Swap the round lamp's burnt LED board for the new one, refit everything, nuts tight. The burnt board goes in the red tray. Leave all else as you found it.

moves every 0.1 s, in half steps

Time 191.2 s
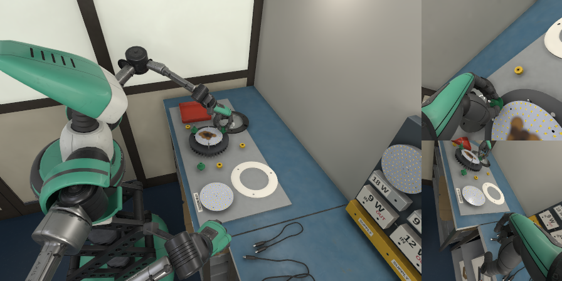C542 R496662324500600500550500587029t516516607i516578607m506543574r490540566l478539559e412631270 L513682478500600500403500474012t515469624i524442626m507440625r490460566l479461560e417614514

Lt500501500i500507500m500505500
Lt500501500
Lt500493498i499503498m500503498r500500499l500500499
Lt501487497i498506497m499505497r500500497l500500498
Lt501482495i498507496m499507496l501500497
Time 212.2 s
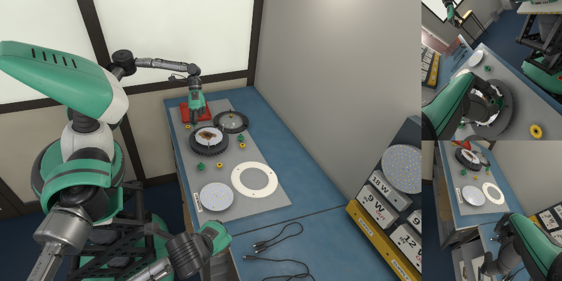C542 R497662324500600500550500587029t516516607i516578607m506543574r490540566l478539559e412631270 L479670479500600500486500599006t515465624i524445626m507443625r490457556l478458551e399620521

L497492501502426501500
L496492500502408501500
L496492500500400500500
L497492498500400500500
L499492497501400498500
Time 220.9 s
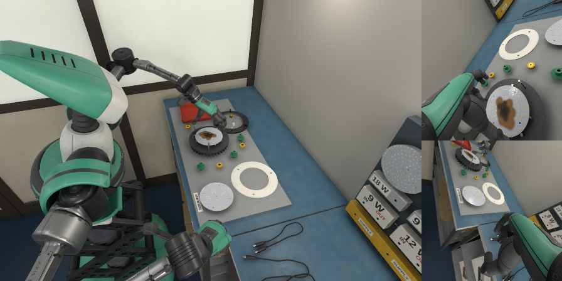C542 R496662324500600500550500587029t516516607i516578607m506543574r490540566l478539559e412631270 L496672468501600499403501526096t515529613i522377612m505380615r485409616l473429605e400617520

Lt501507493m499490493r503466492l495450484
Lt501502497r502483492l501484487
Lt501498501i500501501m500501501r501497500l503498498
L497514501t500496504i500504504m500504504r500501502
L497532501m500504504
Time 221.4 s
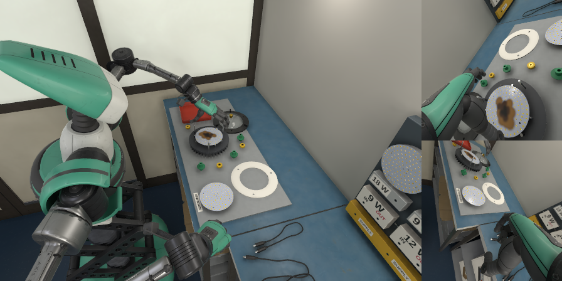C542 R496662324500600500550500587029t516516607i516578607m506543574r490540566l478539559e412631270 L496673468501600499403501526096t515534608i521372609m504372610r488374609l470379589e400617520

L499546502t500496504i500504504m500504504
L499548502t500498501i500501500m500501500
L499544502t500501500i500501501m500501501
L497536501501502498500t500500499i500501501m500501500
L498530499t500497502i500504503m500502502
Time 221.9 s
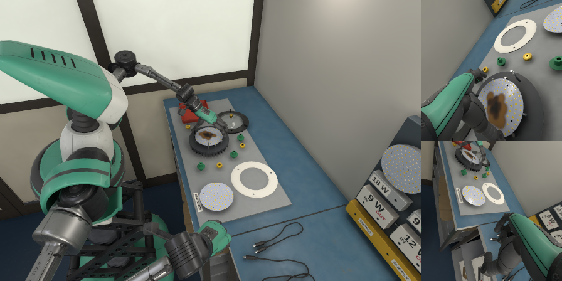C542 R496662324500600500550500587029t516516607i516578607m506543574r490540566l478539559e412631270 L496684469501600500403501526096t515532611i521376612m504375613r488375610l471380589e401621521

L500528500500500500500t500498502i500501501m500501501
L500520500t500498501i500501500e508498498
L500506500t500501499i500499499
Lt500501500
Lt500502500
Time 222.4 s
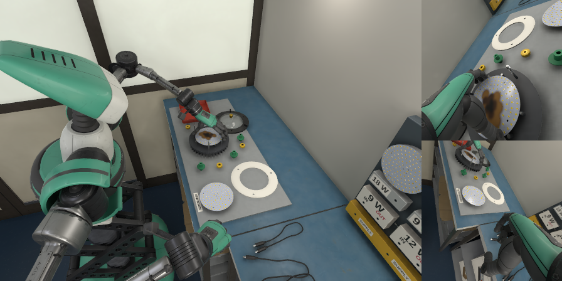C542 R496662324500600500550500587029t516516607i516578607m506543574r490540566l478539559e412631270 L496688468501600499403501526096t515530612i521377613m504376614r488375610l471380589e402621520

Lt500501500i500500501m500502502r500502501l501502502
Lt500496502i500504503m500505504r500505504l501505505
Lt500495503i500505504m500505504
Li500506504m500506504r500504504l501505504
Lt500497502i500505504m500506504r500505504l500505504
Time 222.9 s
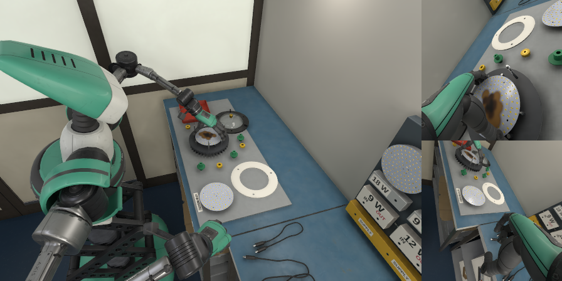C542 R496662324500600500550500587029t516516607i516578607m506543574r490540566l478539559e412631270 L496688468501600499403501526096t515527615i521381616m504382619r488380614l472385595e402621520

Lt500503498i501500500m500506504r500506504l500505504
Lt500502498i500502501m500501500r500507504l500505504
Lt500497501i500504501r500505503
Lt500492504i500506503m500502500
Lt500491505i500506503m500503501
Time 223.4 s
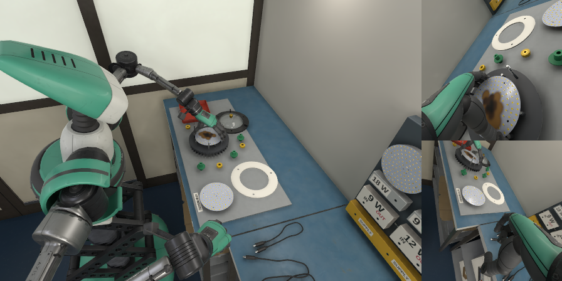C542 R496662324500600500550500587029t516516607i516578607m506543574r490540566l478539559e412631270 L496688469501600499403501526096t515525616i521383617m504385620r488388619l472392600e402621520

Lt500494503i500507503m500504501r500504501
Lt499496501
Lm500505501
Lt498497500
hold
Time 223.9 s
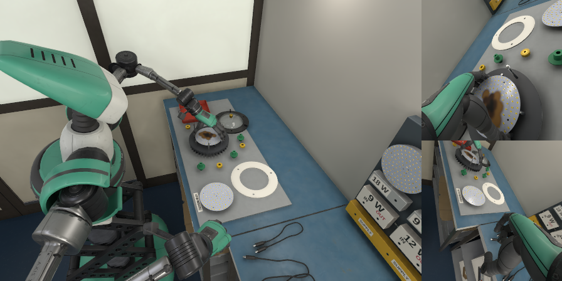C542 R496662324500600500550500587029t516516607i516578607m506543574r490540566l478539559e412631270 L496688469501600500404501526096t517522617i521382617m504384620r487388619l472392600e402621520

Lt496499500i500509504
L500494500
L500486500
L500476500
L500466500
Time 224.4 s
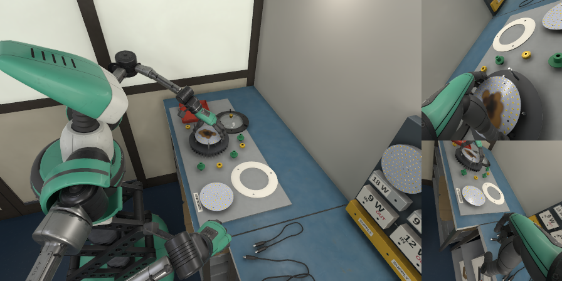C542 R496662324500600500550500587029t516516607i516578607m506543574r490540566l478539559e412631270 L496685469501600499404501526096t515523617i522383617m504385620r487388619l472392600e402621520

L500458500
L500456500
L499454502
L500456504
L493464519500490500500
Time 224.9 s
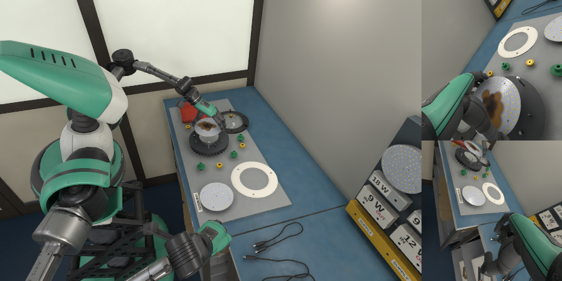C542 R496662324500600500550500587029t516516607i516578607m506543574r490540566l478539559e412631270 L495674469501600499404502526096t515523617i522383617m504385620r487388619l472392600e400619521

L487472541500476500500
L476484569500462500500e449512507
L466492594500450500500t499499500i498508503m501505501r502504501e436518507
L463498608500442500500e436530507
L460500611502440501500
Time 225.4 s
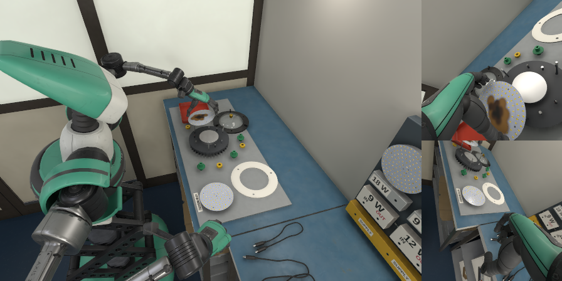C542 R496662324500600500550500587029t516516607i516578607m506543574r490540566l478539559e412631270 L488670492502600500401502483096t514522617i520389620m505389621r489391620l472392600e386623522

L460502611502438501500t500492503i501504502m500503501r499499500l500502501
L462500612502438501500m499501501
L466500598502446501500t501502500i501497500m499499502r499501501l500504503
L481500556502470501500t501501501i500499501m500501502r499504502
Lt500499502m500503502
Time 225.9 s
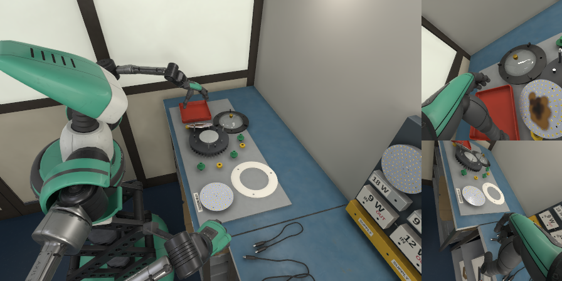C542 R496662324500600500550500587029t516516607i516578607m506543574r490540566l478539559e412631270 L480671514502600500417502444096t515519619i521389621m504390623r487393621l472396603e376630522

Lt500495503i500504503m500505502r500504501l500502501
Lt500494503i500505503m500504502r500506500l500502501
L500500500500500500500t500494503i500506503m500504501
Lt500494502i500506502m500505500r500505500l500499500
Li500505501m500505500r500506500
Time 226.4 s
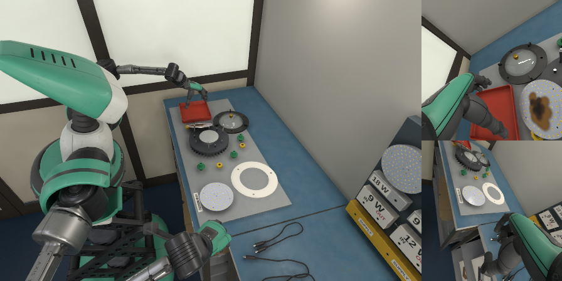C542 R496662324500600500550500587029t516516607i516578607m506543574r490540566l478539559e412631270 L480671514501600501417502444096t515511623i521397625m504398625r487400621l472397603e376630522

Lt500494501i500504500m500505500r500506500l500501500
Lt500494501i500506500m500506500r500506500l500504502
Li500505500m500505500r500506500l500505502
Li500506500m500505500r500506500l500505502
Li500505500m500505500r500506500l500505502
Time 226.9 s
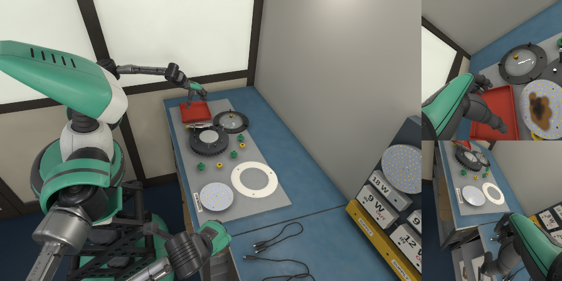C542 R496662324500600500550500587029t516516607i516578607m506543574r490540566l478539559e412631270 L480671514501600501417501444082t515503626i521406625m504406625r488411621l473408608e376630522

Lt500500499i500505500m500505500r500506500l500506501
Lt500499499i500506500m500505500r500505500l499505501
Lt500497499i500506500m500505500r500505500l499502500
Lt500495500i500506500m500505500r500505500l499499499
Lt500495500i500506500m500505500r500505500l499497498
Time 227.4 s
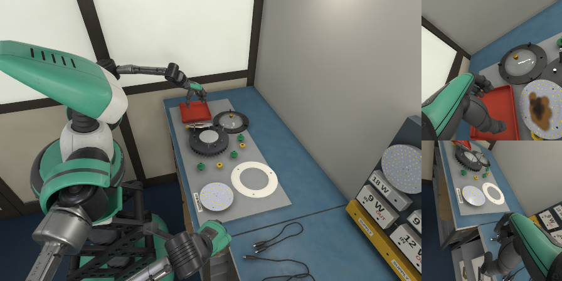C542 R496662324500600500550500587029t516516607i516578607m506543574r490540566l478539559e412631270 L480671514501600501417501444070t515499624i521415625m504414625r488419621l473417611e376630522

Lt500494500i500505500m500505500r500505500l499497498
Lt500494500i500505500m500505500r500505500l499496498
Lt500494500i500505500m500505500r500505500l499492498
Lt500494500i500505500m500505500r500505500
Lt500494500i500505500m500505500r500505500
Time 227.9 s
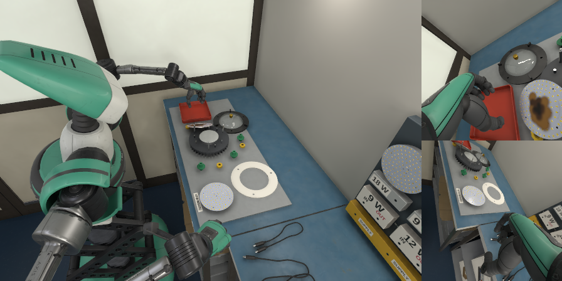C542 R496662324500600500550500587029t516516607i516578607m506543574r490540566l478539559e412631270 L480671514501600501417501444053t515491624i521423625m504422625r488427621l472411609e376630522

Lt500494500i500505500m500505500r500505500
Lt500494500i500505500m500505500r500505500
Lt500495500i500505500m500505500r500504500
Lt500495500i500505500m500505500r500504500
Lt500495500i500505500m500505500r500504500
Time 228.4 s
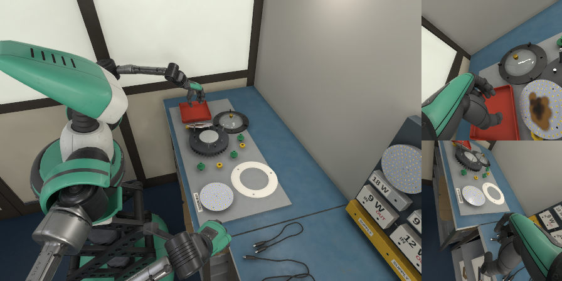C542 R496662324500600500550500587029t516516607i516578607m506543574r490540566l478539559e412631270 L480671514501600501417501444037t515482624i521431625m504430625r488434621l472410609e376630522

Lt500496500i500505500m500505500r500504500
Lt500496500i500505500m500505500r500504500
Lt499496500i500505500m500505500r500504500
Lt499496500i500505500m500505500r500504500
Lt500495500i500505500m500505500r500504500
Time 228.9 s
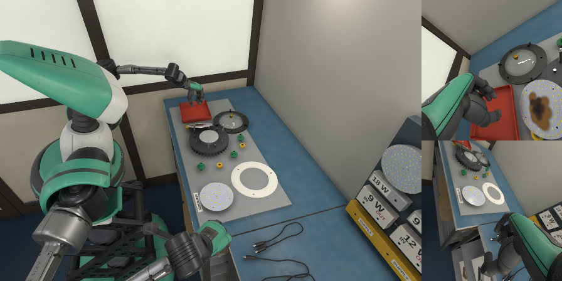C542 R496662324500600500550500587029t516516607i516578607m506543574r490540566l478539559e412631270 L480671514501600501417501444023t515476624i521439625m504437625r488440621l472410609e376630522

Lt500495500i500505500m500505500r500505500
Lt500495500i500505500m500505500r500505500
Lt500495500i500505500m500505500r500505500
Lt500495500i500505500m500505500r500505500
Lt500496500i500505500m500505500
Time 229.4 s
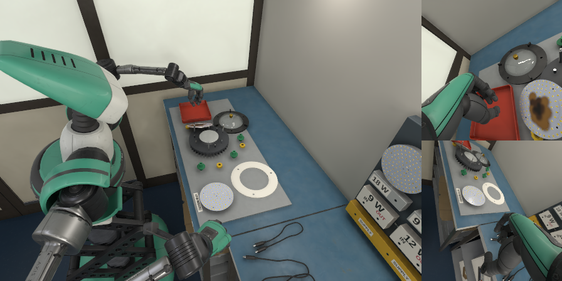C542 R496662324500600500550500587029t516516607i516578607m506543574r490540566l478539559e412631270 L480671514501600501417501444008t515469624i521447626m504445625r488448622l472410609e376630522

Lt500495500m500505500
Lt500495500
Lt500497500i500497500m500495500r500493500l499510502
L501506491493506496500t500505500i500487500m500488500r500492500l501523501
L502514480482516492500t500512500i501479501m500483500r499487500l502515500
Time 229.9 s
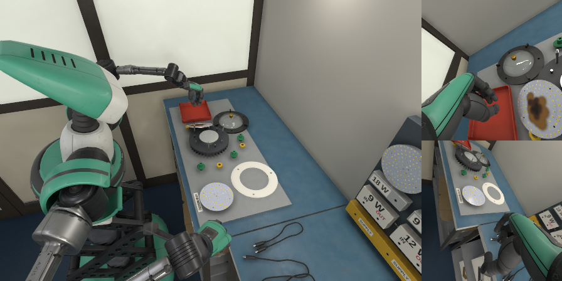C542 R496662324500600500550500587029t516516607i516578607m506543574r490540566l478539559e412631270 L480672513503600497415501447011t515467625i521442626m504440625r488442621l472427611e375630522

L505524471472524488500t500516500i500480500m500482500r500486500l501501498
L510530464466530487500t500517500i500482500m500482500r500484500l500488499
L510534459461532487500t500518500i500484499m500482500r500482501l499484499
L510532459460532488500t500518500i500483500m500482500r500479500l500484498
L510528467467528490500t500518500i500483500m500483500r500479500l500486496
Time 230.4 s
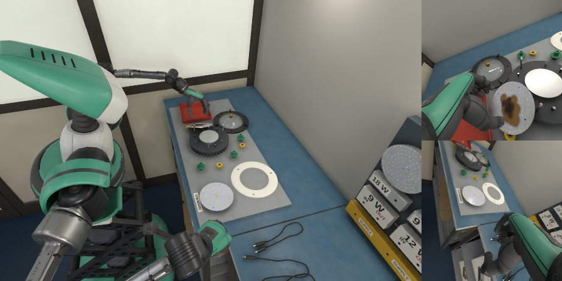C542 R496662324500600500550500587029t516516607i516578607m506543574r490540566l478539559e412631270 L483679501508593464404498473068t515494625i521411626m504411626r487414622l472409608e371634521

L509522473472522493500t500518499i500486500m500483500r500479499l500487495
L505512484481512496500t500517497i500484497m500483499r500481498l500487493
L501504494t500517494i500483494m500483495r500482495l500489493
Lt500516493i500482491m500483492r500483492l500488492
Lt499516491i500485490m500485490l499485488
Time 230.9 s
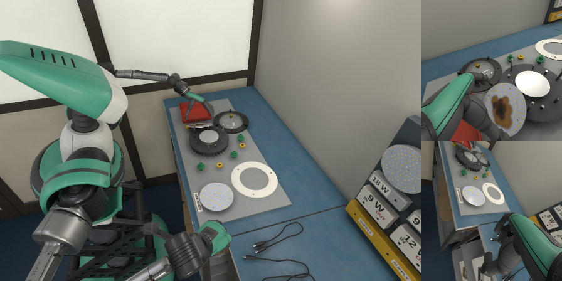C542 R496662324500600500550500587029t516516607i516578607m506543574r490540566l478539559e412631270 L484681498507588454402498480096t515519620i521387620m504387621r487386617l473394601e372633521

L500500500t498510494r500491494
Lt498505496
Lt501501498i500498499l499496496
Lt502501499m500499500r500498499l499496496
Lr500499499
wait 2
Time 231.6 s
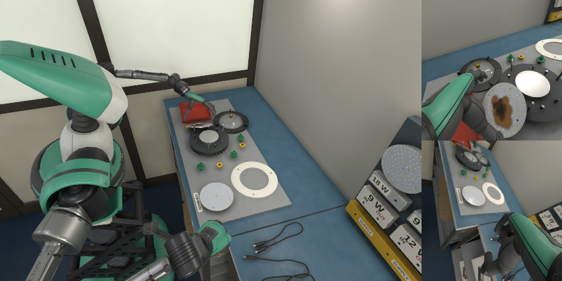C542 R496662324500600500550500587029t516516607i516578607m506543574r490540566l478539559e412631270 L484682498507588454402498480096t515529613i521378613m504376614r487376611l471382591e372633521

L500514493
L499530486
L500532484
L501526487499500502500
L499520490
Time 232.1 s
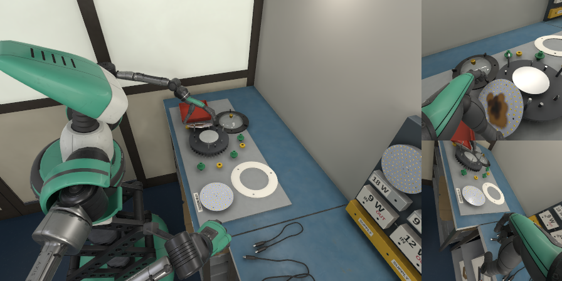C542 R496662324500600500550500587029t516516607i516578607m506543574r490540566l478539559e412631270 L484687496507588454402498480096t515529613i521378613m504376614r487376610l471381591e373633521

L501518491
L501516491
L501514491
L500508496
hold
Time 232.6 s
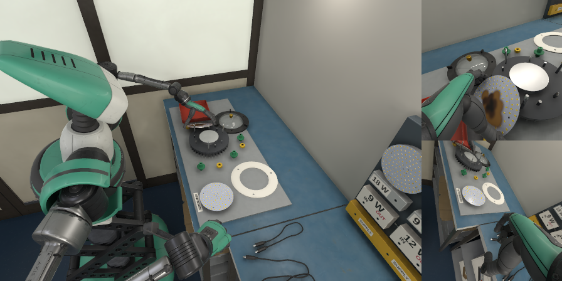C542 R496662324500600500550500587029t516516607i516578607m506543574r490540566l478539559e412631270 L484692493507588453402497480096t515529613i521378613m504377614r487376610l471381591e375633522

hold
Lt500497501i500503502m500503502r500503502l500503503
Lt500495503i500505504m500506504r500505504l500505505
Lt500496503i500505504r500505504l500505505
Lt500501500i500501501m500505504r500505504l500505504
Lt500505497m500505504r500505504l500505504
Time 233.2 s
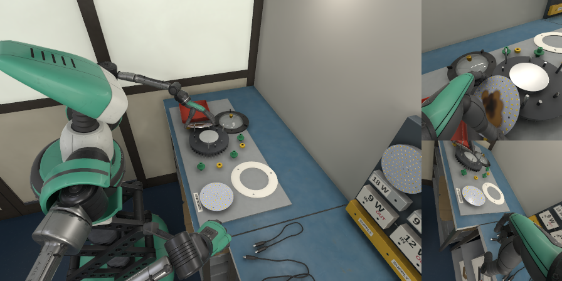C542 R496662324500600500550500587029t516516607i516578607m506543574r490540566l478539559e412631270 L484692493507588453402497480096t515527615i521381616m504382619r487382615l471388596e375633522

Li500500499m500505503r500506504l500504503
Lm500506503r500506504l500504503
Lm500506503r500507503l501506504
Lm500501500r500504501
Lt500496502i500502501m500500499r500500499l500499499
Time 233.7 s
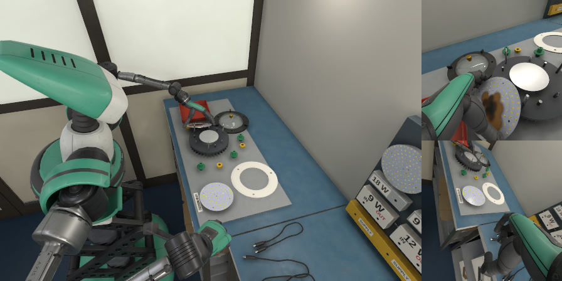C542 R496662324500600500550500587029t516516607i516578607m506543574r490540566l478539559e412631270 L484692493507588453402497480096t515531612i521381615m504389623r487391620l472395602e375633522

Lt500492504i500504502m500501499r500498499
Lt500490505i500505502m500503500
Lt500494503m500504501
Lt499494503i500505503m500507503r500503502l500498499
Lm500508503r500503501
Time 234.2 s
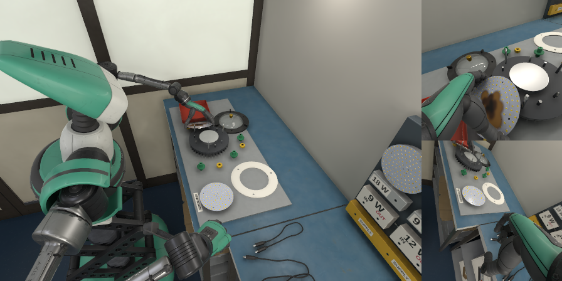C542 R496662324500600500550500587029t516516607i516578607m506543574r490540566l478539559e412631270 L484692493507588453402497480096t516524616i521383616m504387622r487388619l472395602e375633522

Lt498497501i499506503r501504501
Lt497498500i499507503m501508502r501504501
hold
L500492500
L499482502t496499500m501508502r501502501
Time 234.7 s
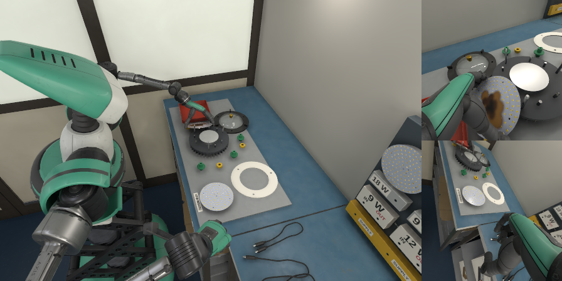C542 R496662324500600500550500587029t516516607i516578607m506543574r490540566l478539559e412631270 L484691493507588453402497480096t516523616i521383617m504388623r487390620l472393601e375633522

L500478504
L497478505503500499500t501492503i500505502l500502501
L497470510515498502500t502492504i500503502m500502501r500501500
L495462516526494503500t502492503i500503502m500503501l500503502
L497472512521494503500t500505499i500496499m499505501r499502501l500501501
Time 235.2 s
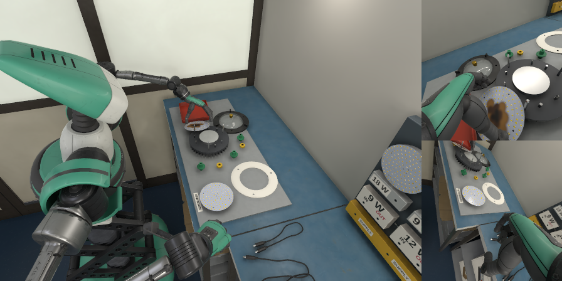C542 R496662324500600500550500587029t516516607i516578607m506543574r490540566l478539559e412631270 L484684496506592462402498478096t515515620i521391621m504396625r488392620l472396602e373633521

Lt500502500i500500501m500506500r499503501l500502501
Lt500500501m500505500l500502501
Lt500496503i500503503m500505500r500506501
Lt500496502i500504502m500505500r500506500
Lt500495502i500505502m500505500r500505500
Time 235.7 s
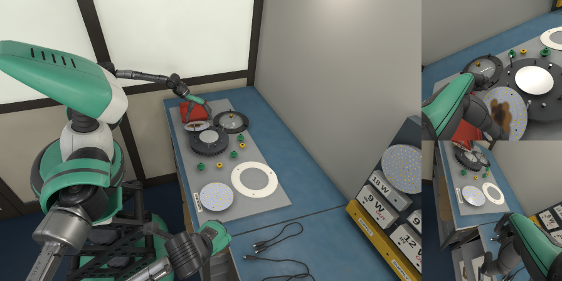C542 R496662324500600500550500587029t516516607i516578607m506543574r490540566l478539559e412631270 L483683497506594466403498477096t515516621i521391623m504404625r487397622l472398603e373633521

Lt500494502i500505502m500505500r500505500
Lt500497501m500505500r500505500
Lt500498501m500505500r500505500l500496498
Lt500498501i500506501m500505500r500505500
Lt500493501i500506500m500505500r500505500
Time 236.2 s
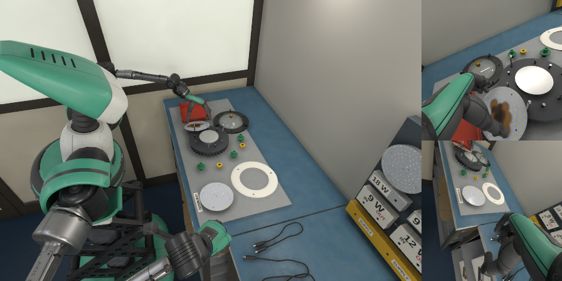C542 R496662324500600500550500587029t516516607i516578607m506543574r490540566l478539559e412631270 L483683497506594466403498477089t515510624i521399625m504413625r487406621l472395602e373633521

Lt500492501i500505500m500505500r500505500
Li500504500m500505500r500505500
Lt500496500i500505500m500505500r500505500
Lt500496500m500505500r500505500
Lt500496500i501504500m500505500r500505500
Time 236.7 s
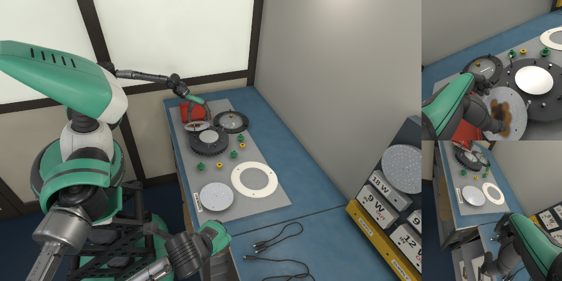C542 R496662324500600500550500587029t516516607i516578607m506543574r490540566l478539559e412631270 L483683497506594466403498477071t515500625i520408625m504420625r487415621l472394601e373633521

Lt500496500i501505500m500505500r500505500
Lt500496500i500505500m500505500r500505500
Li500505500m500505500r500505500
Lt500496500i500505500m500505500r500505500
Li500505500m500505500r500505500
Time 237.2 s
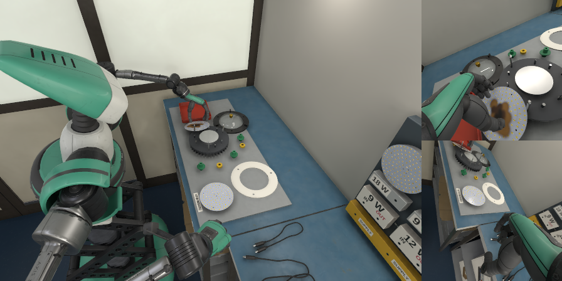C542 R496662324500600500550500587029t516516607i516578607m506543574r490540566l478539559e412631270 L483683497506594466403498477059t515495625i521414625m504428625r487421622l472394601e373633521

Lt500496500i500505500m500505500r500505500
Lt500496500i500505500m500505500r500505500
Lt500496500i500505500m500505500r500505500
Li500498500m500492501r500490500l502518507
Lt500505500i500491500m500477500r500489501l501514507
